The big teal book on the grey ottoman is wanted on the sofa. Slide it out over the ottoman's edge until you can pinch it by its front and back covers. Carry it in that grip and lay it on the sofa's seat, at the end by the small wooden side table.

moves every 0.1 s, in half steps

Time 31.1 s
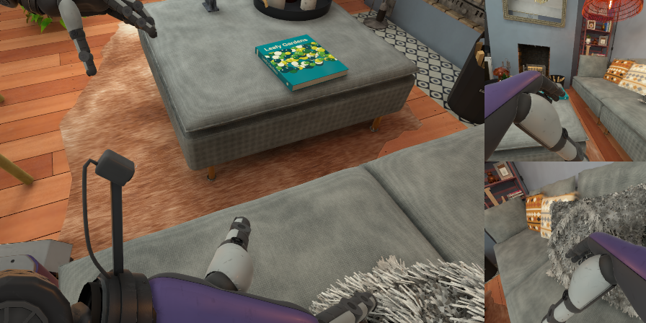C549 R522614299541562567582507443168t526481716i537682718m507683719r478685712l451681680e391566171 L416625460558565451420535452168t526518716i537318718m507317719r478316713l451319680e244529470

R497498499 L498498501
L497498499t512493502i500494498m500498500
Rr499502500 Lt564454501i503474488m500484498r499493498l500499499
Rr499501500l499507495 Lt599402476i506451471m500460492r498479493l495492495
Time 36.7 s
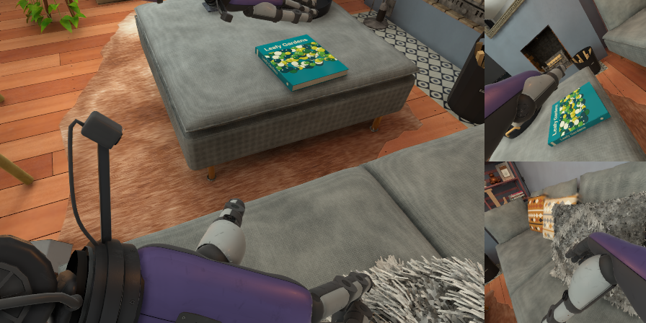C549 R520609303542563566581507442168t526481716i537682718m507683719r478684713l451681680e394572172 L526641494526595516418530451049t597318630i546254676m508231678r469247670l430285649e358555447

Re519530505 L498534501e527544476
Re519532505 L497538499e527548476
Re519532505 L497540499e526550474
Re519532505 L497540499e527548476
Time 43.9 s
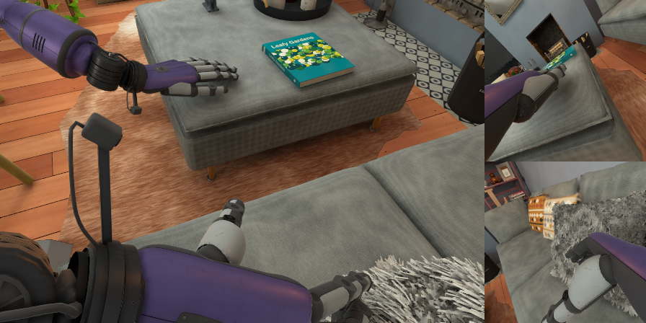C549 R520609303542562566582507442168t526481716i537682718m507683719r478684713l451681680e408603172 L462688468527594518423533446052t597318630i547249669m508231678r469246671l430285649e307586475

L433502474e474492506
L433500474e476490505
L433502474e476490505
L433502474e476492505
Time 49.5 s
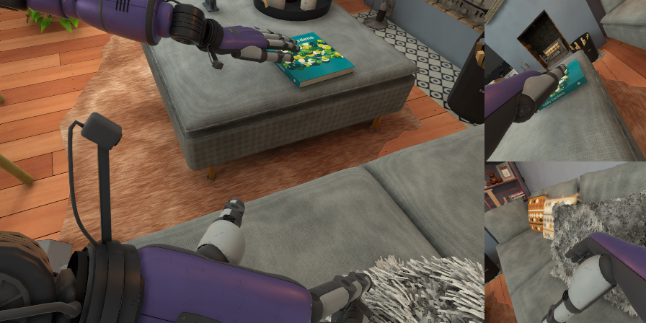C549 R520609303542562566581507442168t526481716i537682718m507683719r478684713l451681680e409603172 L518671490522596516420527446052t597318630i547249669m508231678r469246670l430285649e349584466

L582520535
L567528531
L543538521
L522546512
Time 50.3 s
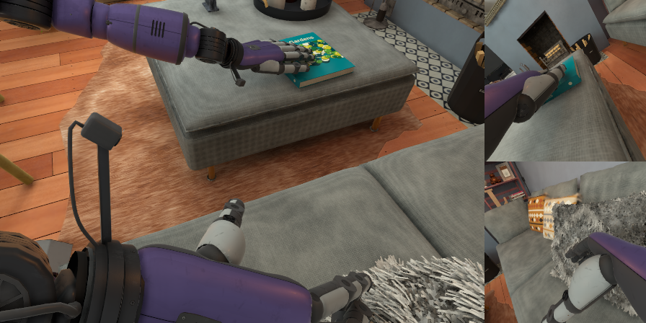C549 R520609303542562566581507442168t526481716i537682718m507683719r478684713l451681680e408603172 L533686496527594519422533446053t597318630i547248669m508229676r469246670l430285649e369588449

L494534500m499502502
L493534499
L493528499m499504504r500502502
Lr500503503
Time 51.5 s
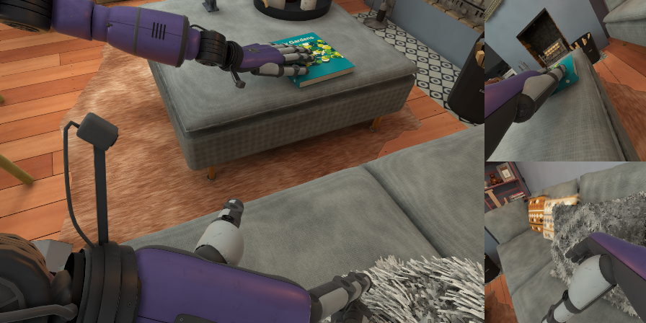C549 R519608302542562566582507443168t526481716i537682718m507683719r478684713l451681680e408602172 L531688495526595516422530445061t597318630i548241658m509221664r470237659l431282644e370588447

L474546500486502530500i501508510m500511514r501510512
L498512501498500501500t498500501i499512516m497517522r498511515l497504505
L506510498499498498500t497501504i498516522m496521528r496516521
Lt498501504i499514518m498520525r498515519l496506508
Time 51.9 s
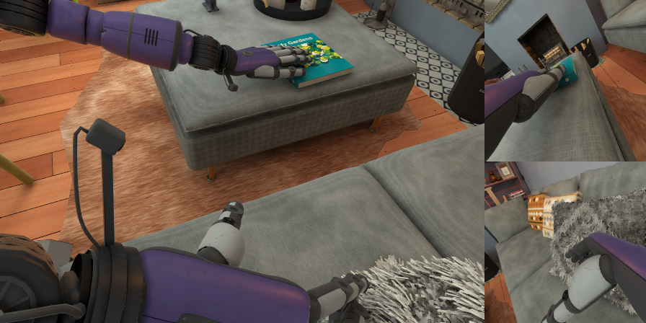C549 R520610303542562566582507443168t526481716i537682718m507683719r478684713l451681680e408603172 L531689493532594515423535446057t595317629i545244664m505224668r467239661l429281643e364592450

Lt501501501i502516518m502520524r502517520l500508510
L487522516499502520500i502515516m502522523r502518520l500508509
L486528512m501522522r502518519
L485532511m501520520l500503504
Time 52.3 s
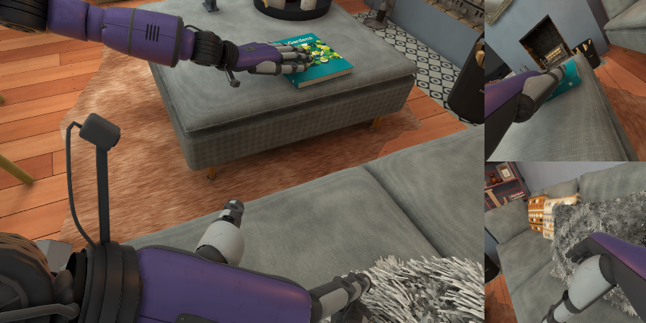C549 R520609303542562566581507442168t526481716i537682718m507683719r478684713l451681680e408603172 L532686495532593515423535446049t596318630i546253674m507233680r468248672l429289653e365590450

L482534510i501508508m501518518l500501501
Li501506506m501517517l501500501
L484534509i501505505m501516516l501501501
L484534509i501504504r501512512l500498497
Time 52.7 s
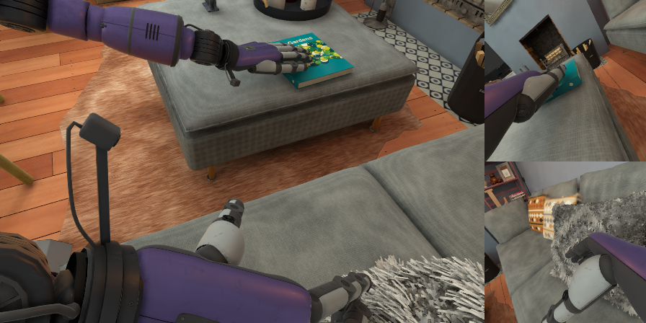C549 R520609303542562566582507442168t526481716i537682718m507683719r478684713l451681680e408603172 L532685495532593515423535446048t597319630i547254675m507234681r469249673l430290655e365590450

L485532511i500503503m501515515l500499498
L485530511i500502502r501511511l500496495
L485528511i500501501m501514514r501510510
Li501500500
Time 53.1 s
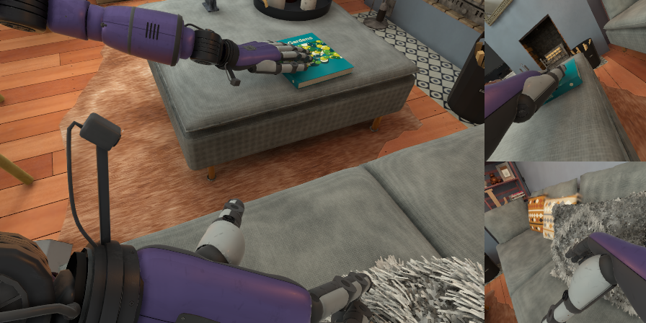C549 R520609303542562566581507442168t526481716i537682718m507683719r478684713l451681680e408603172 L532685495532594515423535446048t597319630i547254674m508234681r469249673l430286649e365590450

L487526510i500495494m500498497r500497497
L487528510i499494494m500497497r500497496
Li499495494m500498498r500498497
hold
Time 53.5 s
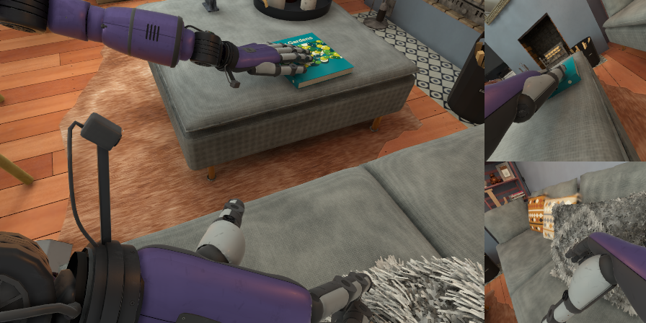C549 R520609303542562566582507442168t526481716i537682718m507683719r478684713l451681680e408603172 L531687495530594516423534446055t597319630i547247667m508227674r470243666l430285649e365590450

Lm499503504
Li499500501m499504505r499503504
Li499501502
Lr499503504
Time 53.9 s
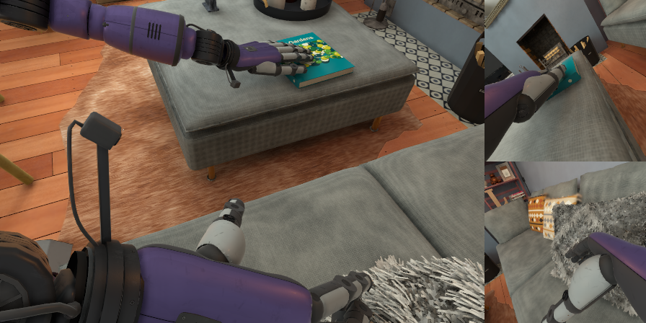C549 R520609303542562566581507442168t526481716i537682718m507683719r478684713l451681680e408603172 L531687497529594518421534449054t597319630i547247667m508228675r469245668l430285649e366589450

Li500501501m499505505r499503504
Lm499505506
Li500502502m499506507r499504504
L490516498m499507508r499504504
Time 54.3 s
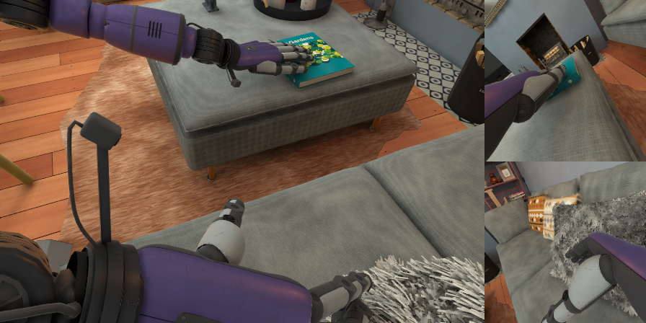C549 R520609303542562566582507442168t526481716i537682718m507683719r478684713l451681680e408603172 L531686497528594518421533448054t597319630i546248668m507229675r469246669l430285649e367588450

L490508498i500503503r499504505
L490498498m500507508
L491492499i501502502m500507508r500503504
L493490499
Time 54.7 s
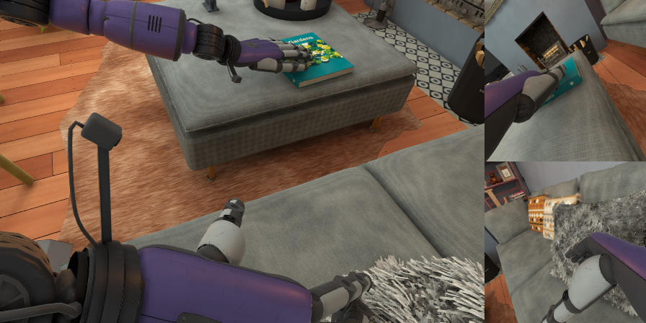C549 R520609303542562566582507442168t526481716i537682718m507683719r478684713l451681680e408603172 L531684497526595517420531448051t597319630i547250671m508233679r469248673l430285649e367587452

L494496500i500499499r500501501
Lr500499498
L493504499r500498497
Lm499503503r500498497
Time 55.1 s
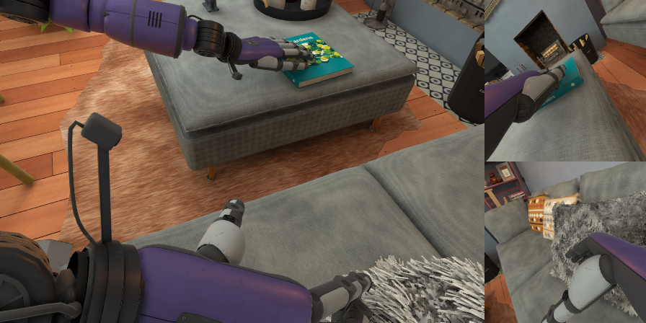C549 R520609303542562566581507442168t526481716i537682718m507683719r478684713l451681680e408603172 L530683497525595516420530448051t597319630i547249670m508233680r469248671l430285649e367586453

L495506498
L495512498m499503503
L495518498498498501500m499502502
L496526500
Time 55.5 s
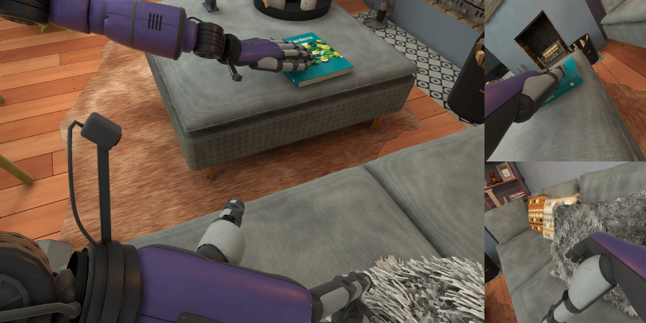C549 R520609303542562566581507442168t526481716i537682718m507683719r478684713l451681680e408603172 L531684496526595516421531447052t597319630i547249670m507231678r469247670l430285649e367587452

L496534500499498503500m500503503
L493536499
L492540497498498505500m500505506
L487540495
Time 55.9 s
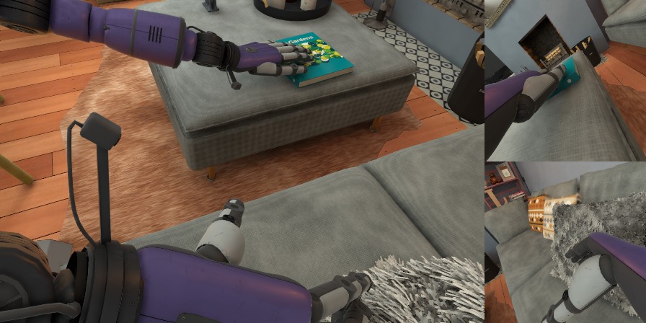C549 R520609303542562566581507442168t526481716i537682718m507683719r478684713l451681680e408603172 L532688497530593519422536448054t597319630i547247667m507229674r469245668l430285649e367590449

L479538491m500507508r500502503
L466532486i500503504m500508510
L453530481i500505506r501505506e498498496
L445530477i500506508m500511514r501507508e486504502
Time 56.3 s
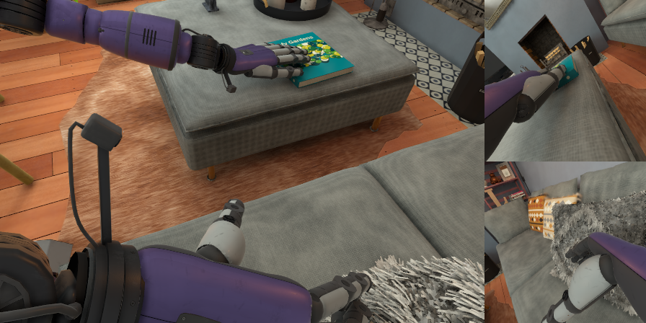C549 R520609303542562566582507443168t526481716i537682718m507683719r478684713l451681680e408602172 L527688495529594520422535449057t597319630i547245664m508226671r470242665l430285649e363591450

L443530478i500508510m499513515r500508510e482510503
L451532481m499515517r500508510e491510499
L462532486m499515517r499509510e504504494
L471532488r499507509e516500487
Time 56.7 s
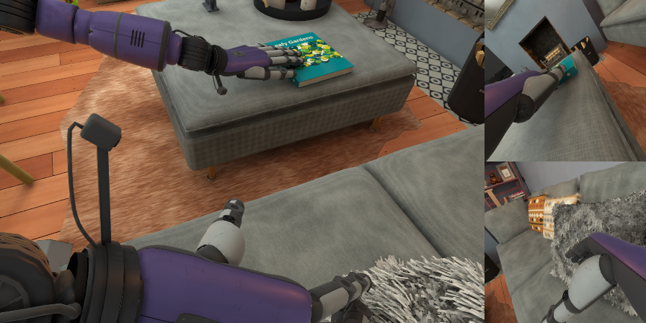C549 R520609303542562566582507442168t526481716i537682718m507683719r478684713l451681680e408602172 L522688493529594520421535449056t597319630i548245665m508227673r470243667l430285649e356593453

Li499508509r499508510e524500484
Li499509510m499515517r499508509
Li498510511m499516518r499507508
Li498511512m498517518r498507507
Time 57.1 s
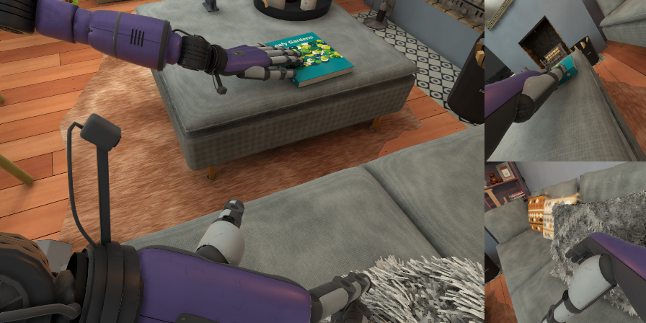C549 R520609303542562566581507442168t526481716i537682718m507683719r478684713l451681680e408602172 L522688493529594520421535449055t597319630i547246666m508227673r469244668l430285649e355593454

L477538492i498512513m499518519r499508509
L475540493489494511500m499519519r499509510
L475544491488494514500i499512513m499520520r499511511
L472546490i499512513m499521521
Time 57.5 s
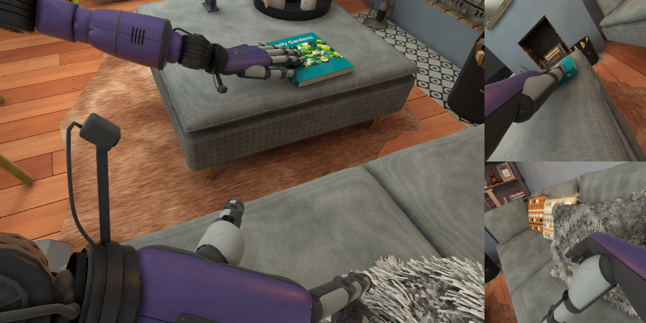C549 R520609303542562566582507442168t526481716i537682718m507683719r478684713l451681680e408602172 L522687493529594519421535449054t597319630i547247667m507229675r469245669l430285649e356593454

L469548489488494514500i499513513m500522522r500511511
L469550487486494514500i499513514
L464554487m500523523r500511512
L459556485i499513514
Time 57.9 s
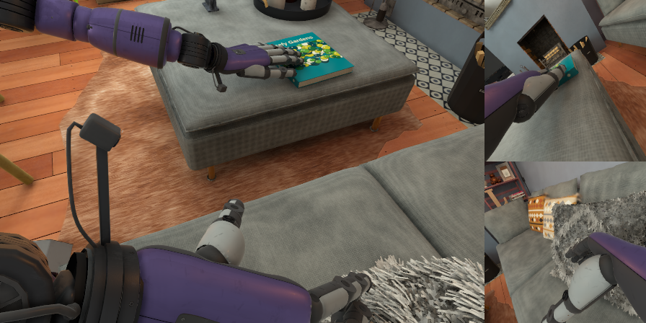C549 R520609303542562566582507442168t526481716i537682718m507683719r478684713l451681680e408602172 L521687493528594519421534450054t597319630i547247667m507228674r469245668l430285649e355592454

L456556482488494514500i499514515m500524524
L454556482m500525525r500512513
L454556482i499515515m500526525r500512513
L453558481m500526525
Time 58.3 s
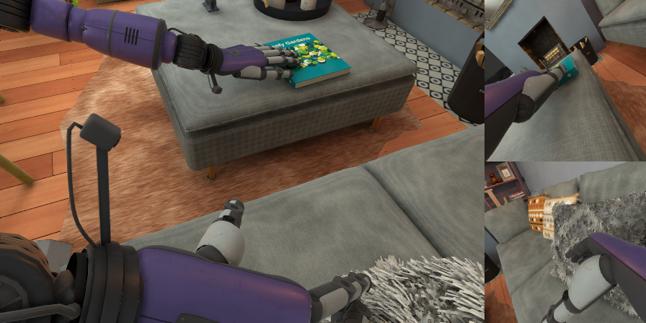C549 R520609303542562566582507442168t526481716i537682718m507683719r478684713l451681680e408602172 L518687491529594519421535450053t597319630i547248668m508229676r469246670l430285649e352593456

L451558481i498515515m499527526
L451560481r499512513
L452560483m499527526
L456560483i498515515
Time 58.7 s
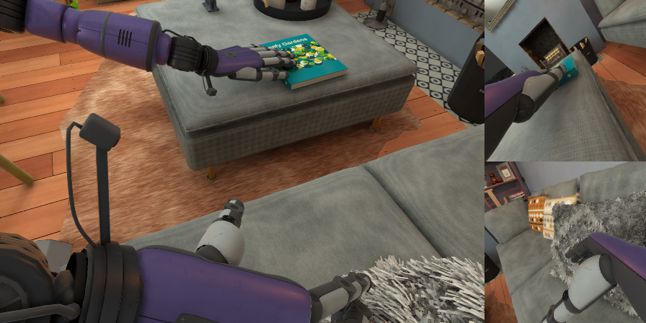C549 R520609303542562566582507442168t526481716i537682718m507683719r478684713l451681680e408602172 L515687490529594520421535450053t597319630i547249669m508230676r469246671l430285649e348594457

L462560486m499528526
Lm499528527
Li498515516m499529527
hold
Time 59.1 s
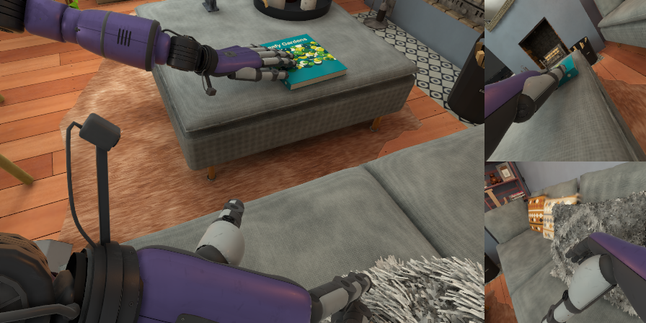C549 R520609303542562566581507442168t526481716i537682718m507683719r478684713l451681680e408602172 L515687490529594519421535450053t597319630i547248669m508230676r469246671l430285649e347594457

Lm499530528
L459562485
L452562483m499531528
L441562479r499512512
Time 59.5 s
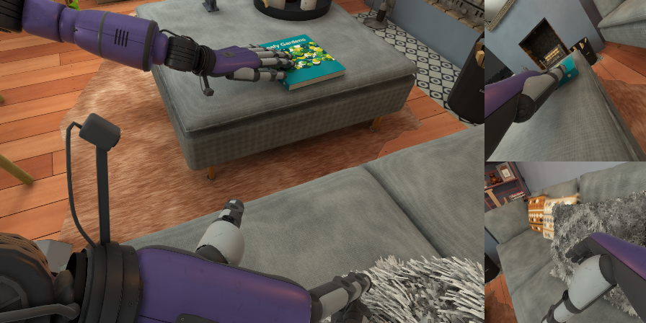C549 R520609303542562566582507442168t526481716i537682718m507683719r478684713l451681680e408602172 L513687489529594520420535451052t597319630i547249670m508231677r469247671l430285649e346595458

L434564476i498515515
L423564471m499531528r499511511
L414566471r499511510
L409566468r499510509
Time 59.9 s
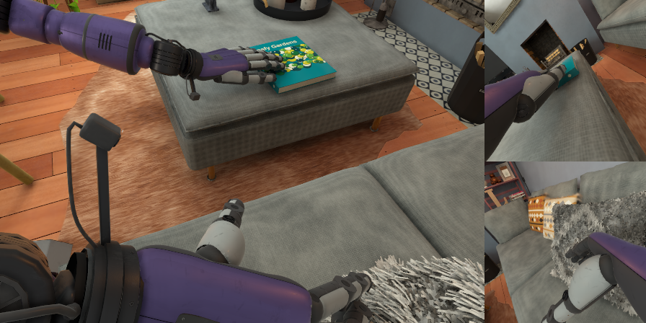C549 R520609303542562566582507443168t526481716i537682718m507683719r478684713l451681680e408602172 L503687485531593520421537451051t597319630i547250671m508232678r469248672l430285649e336596460

L408566467
L408566467r499510510
L408568467i497513513
L406568467
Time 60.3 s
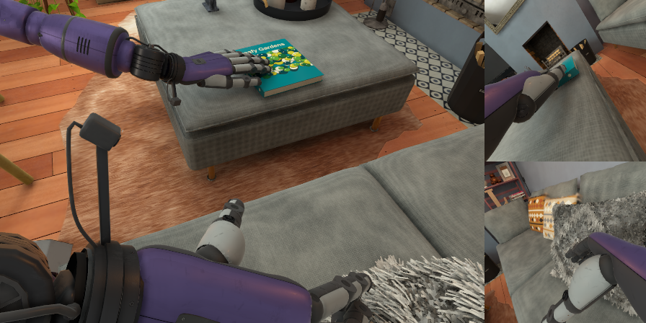C549 R520609303542562566582507443168t526481716i537682718m507683719r478684713l451681680e408602172 L491687480531593520421537452052t597319630i547250670m508231678r469248672l430285649e323598463

L406568467i497513513
L406568467r499510510
L406568467i497513513
L406568465r499510510
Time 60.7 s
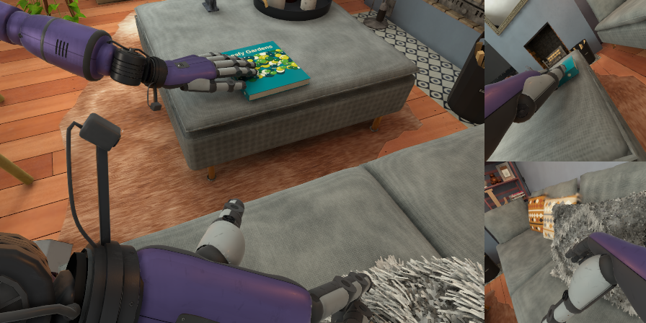C549 R520609303542562566582507443168t526481716i537682718m507683719r478684713l451681680e408602172 L478688475531593521421537452052t597319630i547249670m508231678r470248672l430285649e312597465

L406566465i496513513
L405566464
L404568466i496513513
L404566466r499510511
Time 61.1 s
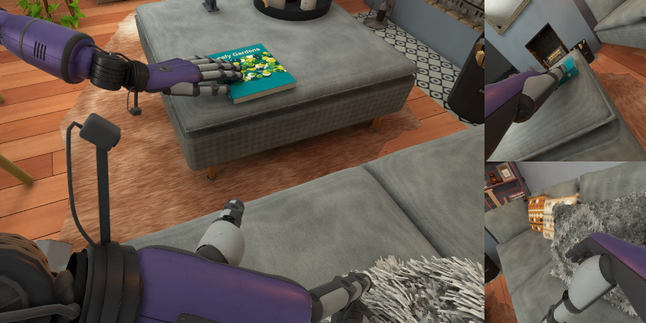C549 R520609303542562566582507442168t526481716i537682718m507683719r478684713l451681680e408602172 L466688470531593521420538452052t597319630i547249669m508231678r469248671l430285649e301596466

L403566464m498531528
L405566464r499509510
L405566464m498532528
L403566464r499509510
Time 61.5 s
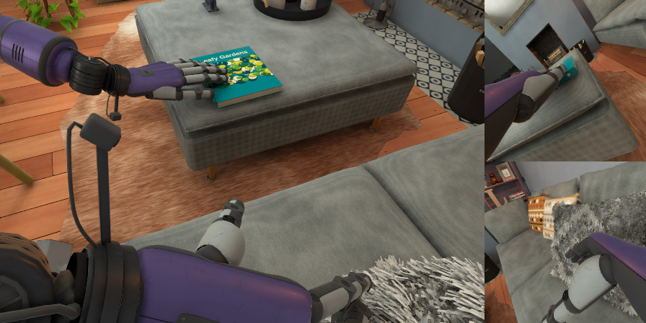C549 R520609303542562566582507442168t526481716i537682718m507683719r478684713l451681680e408602172 L453688465531593521420537452053t597319630i547248668m508230677r469246671l430285649e291595467

L403564464
L404564466i496515515
L406564465m498533529
L413564469r498509510
